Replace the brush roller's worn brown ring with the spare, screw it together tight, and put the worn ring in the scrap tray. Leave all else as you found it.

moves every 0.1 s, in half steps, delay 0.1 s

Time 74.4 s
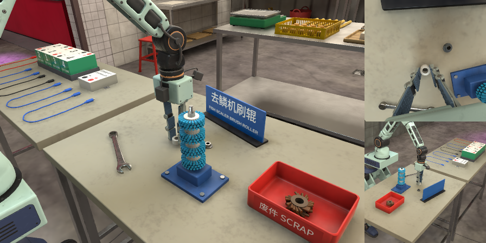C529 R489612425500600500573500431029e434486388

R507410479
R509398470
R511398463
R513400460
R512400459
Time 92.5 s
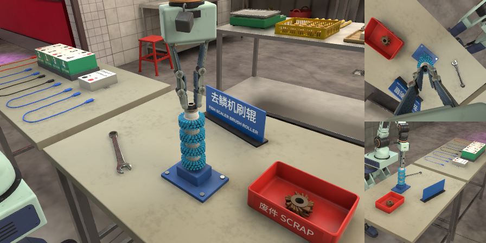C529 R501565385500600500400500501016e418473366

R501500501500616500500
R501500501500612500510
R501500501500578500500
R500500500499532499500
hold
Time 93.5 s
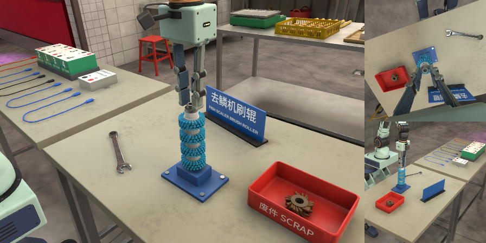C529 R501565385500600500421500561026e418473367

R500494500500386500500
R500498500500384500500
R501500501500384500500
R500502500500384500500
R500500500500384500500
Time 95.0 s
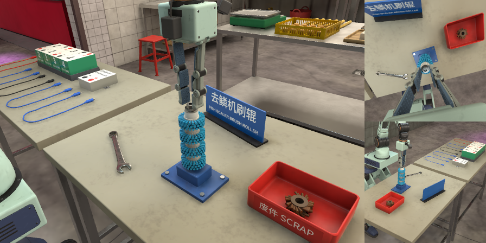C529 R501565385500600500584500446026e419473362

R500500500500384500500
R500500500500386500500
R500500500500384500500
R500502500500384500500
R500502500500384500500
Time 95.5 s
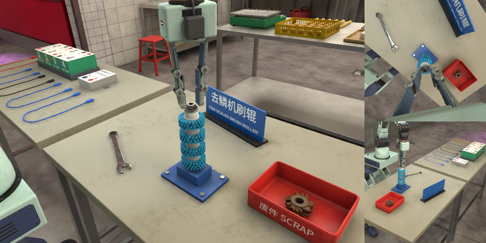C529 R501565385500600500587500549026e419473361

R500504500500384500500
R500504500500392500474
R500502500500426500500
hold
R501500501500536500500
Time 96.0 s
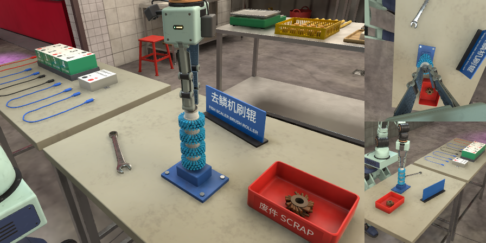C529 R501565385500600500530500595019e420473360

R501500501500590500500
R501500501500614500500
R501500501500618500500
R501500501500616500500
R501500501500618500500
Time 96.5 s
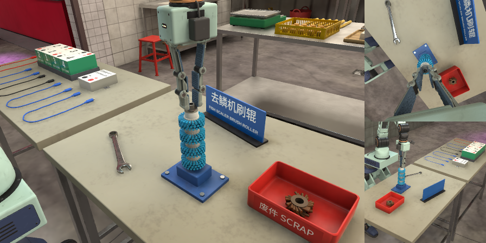C529 R501565385500600500595500530018e419473361

R501500501500618500500
R501500501499616499500
R501500501499620499500
R501500501500618500500
R500500500501616499500
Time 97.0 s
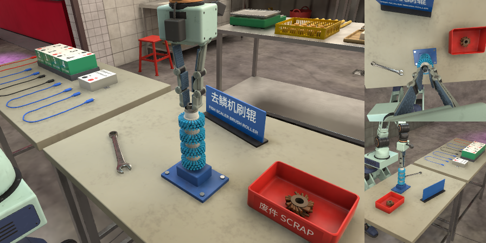C529 R501566385500600500570500429018e419473363

R500500500501616499500
R501500501500618500500
R501500501500618500500
R501500501500618500500e499500499
R501500501500618500500
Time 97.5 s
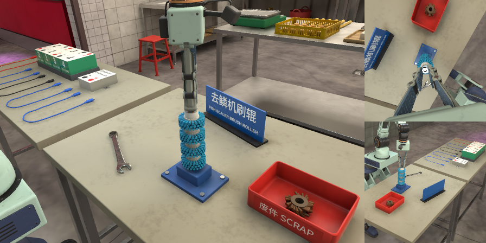C529 R501566385500600500480500402018e419473364

R501500501500616500500
R500500503499616499500
R500500503499618499500
R501500501500618500500
R501500501501618499500
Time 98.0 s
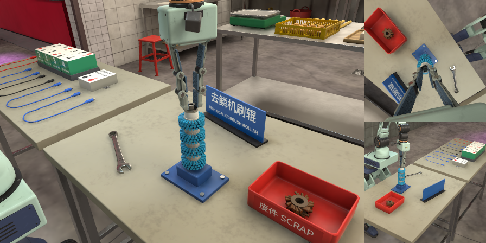C529 R501566385500600499401500483018e418474366

R501500501501618499500
R501500501500618500500
R501500501500608500510
R501500501500568500508
R500500500500526500500
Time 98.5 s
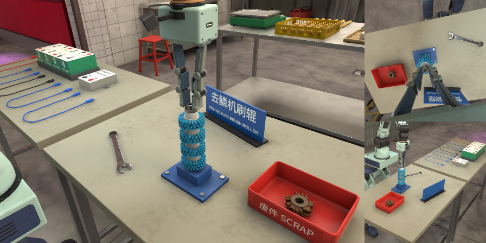C529 R501566385500600500427500568025e418474367

R499500499
hold
hold
hold
R500498500500452500500
R500494500500404500500
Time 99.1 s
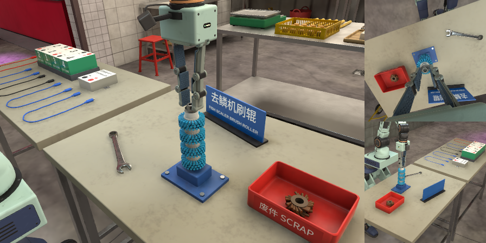C529 R501566385500600500427500569026e418474367

R500494500500386500500
R500498500500384500500
R500500500500384500500
R500500500500384500500
R500500500501384501500
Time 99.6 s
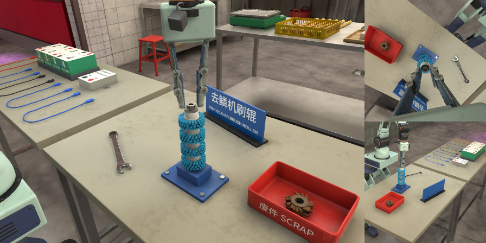C529 R501565385500600500404500471026e418473365

R500502500501382501500
R500502500500384500500
R500500500500384500500
R500500500500384500500
R500500500500386500500
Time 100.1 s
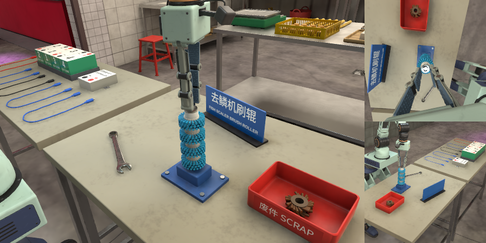C529 R501565385500600500471500404026e418473364

R500500500500384500500
R500500500500384500500
R500500500500384500500
R500500500500384500500
R500500500500386500500
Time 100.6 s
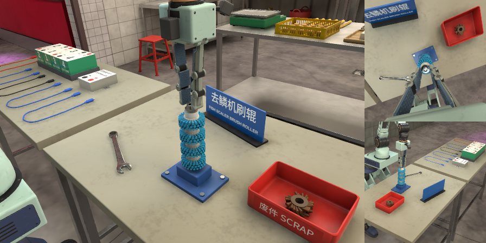C529 R501565385500600500578500438026e419473362

R500500500499386501500
R500500500499384501500
R500500500500382500500
R500500500501384501500
R500502500500384500500
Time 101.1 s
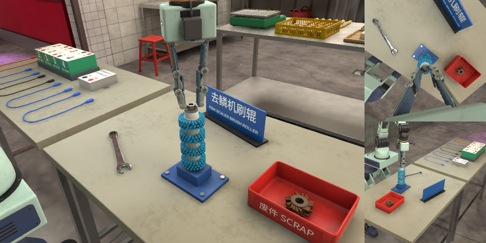C529 R501565385500600500592500539026e419473361

R500504500500384500500
R500504500500390500474
R500502500500426500500
R500502500500472500500
R501500501500536500500
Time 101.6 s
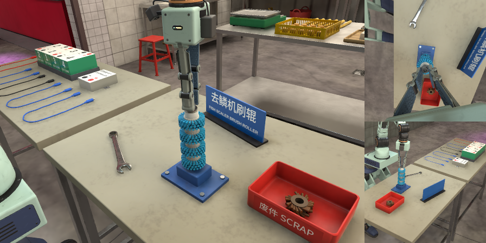C529 R501566385500600500530500595019e420473360

R501500501500590500500
R501500501501614499500
R501500501500618500500
R501500501500618500500
R501500501500618500500
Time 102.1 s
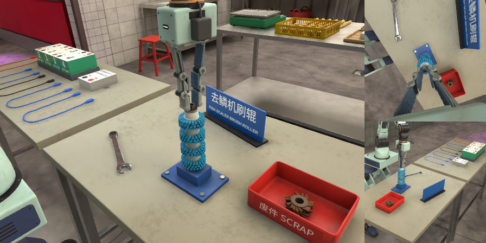C529 R501566385500600500592500540018e420473361

R501500501499618499500
R501500501499618499500
R501500501500616500500
R500500500501616499500
R500500500501618499500
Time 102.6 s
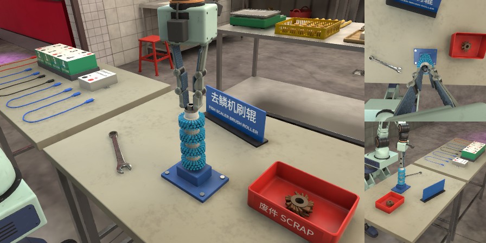C529 R501566385499600500584500446018e420473362

R501500501500616500500
R501500501500616500500
R501500501499618499500
R501500501499618499500
R501500501500618500500
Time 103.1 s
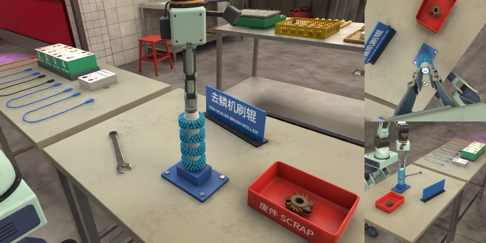C529 R501566385500600500490500400018e419473364

R501500501500616500500
R500500503500616500500
R500500503499618499500
R500500503499618499500
R501500501500618500500
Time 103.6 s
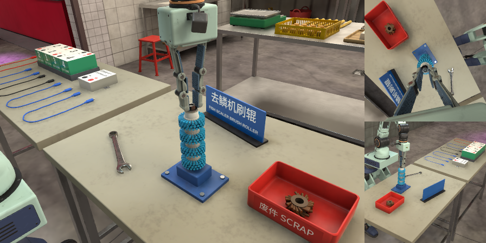C529 R501566385500600500407500462018e418474366

R501500501501616499500
R501500501501618499500
R501500501500610500510
R501500501499568499508e500498497
R500500500499526499500
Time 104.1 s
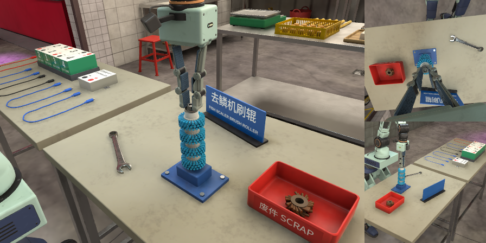C529 R501566385500600500427500568023e418474368

hold
hold
hold
R500498500501450501500
R500496500501402501500
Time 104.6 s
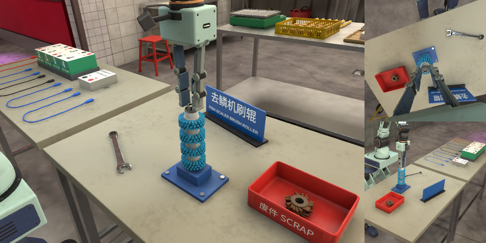C529 R501566385500600500430500572027e418473367

R500496500500382500500
R500498500500380500500
R500500500500382500500
R500500500500382500500
R500500500500382500500
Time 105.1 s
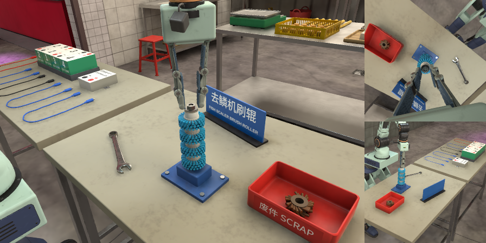C529 R501565385500600500405500467027e418473365

R500500500500382500500
R500500500500382500500
R500500500500380500500
R500502500499382501500
R500504500499380501500
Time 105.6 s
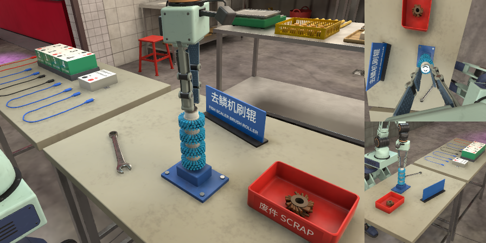C529 R501565385501600500486500401027e419473363

R500504500501380501500
R500504500501388501473
R500502500500424500500
R500500500500472500500
R500500500500532500500
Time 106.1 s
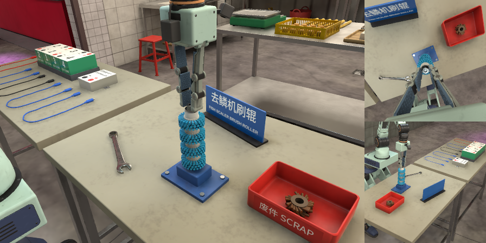C529 R501566385500600500568500427018e419473362

R500500500500580500500
R500500500500602500500
R499500501500606500500
R499500501500606500500
R499500501500606500500
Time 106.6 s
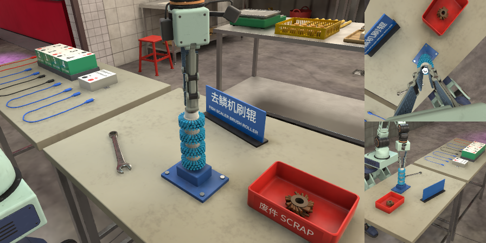C529 R501566385500600500507500400016e419473363

R499500501500606500500
R499500501500604500500
R499500501500604500500
R500500503500604500500
R500500503500606500500
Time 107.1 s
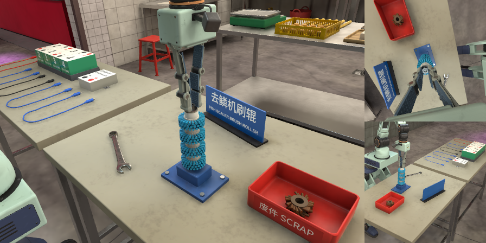C529 R501566385500600500421500439016e418473365

R500500503500606500500
R500500503500606500500
R500500503500606500500
R500500503500604500500
R500500503500598500510
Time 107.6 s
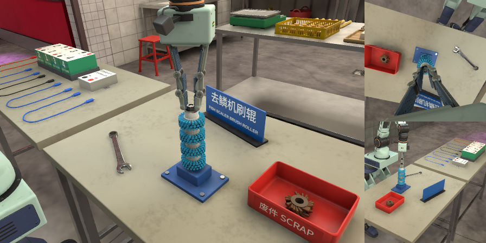C529 R501566385500600500409500541016e418473367

R500500503500562500500
R501500501
R501498499499504499500
hold
hold
